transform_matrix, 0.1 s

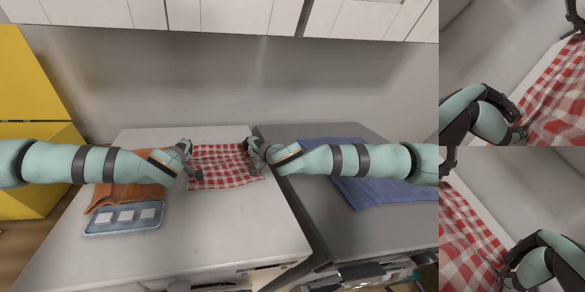R 634 -181 114, 43 8 -90, 89 16 43, 16, tips 12 25 105, 17 54 105, 3 54 105. L 633 31 115, 43 -7 -90, -89 16 -43, 16, tips 13 -25 104, 18 -54 105, 3 -54 105. Base. Head -8 22. Camera 245 -13 474, 76 -13 -63, -13 -99 4
right matrix: -0.176 0.887 0.426 0.634 0.984 0.157 0.080 -0.181 0.005 0.433 -0.901 0.114; gripper: 0.016; thumb: 0.012 0.025 0.105; index: 0.017 0.054 0.105; middle: 0.003 0.054 0.105
left matrix: -0.175 -0.886 0.429 0.633 -0.985 0.159 -0.073 0.031 -0.004 -0.435 -0.901 0.115; gripper: 0.016; thumb: 0.013 -0.025 0.104; index: 0.018 -0.054 0.105; middle: 0.003 -0.054 0.105
base: 0.000 0.000 0.000
head: -0.139 0.385

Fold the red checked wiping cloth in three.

right matrix: -0.177 0.894 0.413 0.632 0.984 0.158 0.079 -0.181 0.006 0.420 -0.907 0.114; gripper: 0.023; thumb: 0.012 0.023 0.105; index: 0.017 0.056 0.105; middle: 0.003 0.056 0.105
left matrix: -0.175 -0.893 0.416 0.632 -0.985 0.159 -0.074 0.030 0.000 -0.422 -0.907 0.115; gripper: 0.024; thumb: 0.013 -0.021 0.104; index: 0.018 -0.058 0.105; middle: 0.003 -0.058 0.105
